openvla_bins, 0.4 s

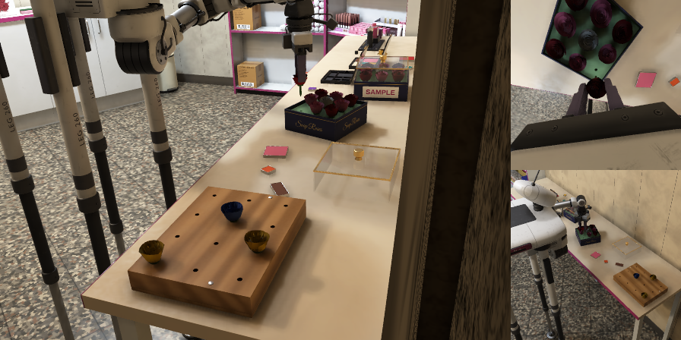R 122 -255 1305, 6 90 44, 8 44 -90, 32. Base. Camera 510, -6 -89 -44

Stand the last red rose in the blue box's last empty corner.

131 154 141 128 128 128 67 128 128 128
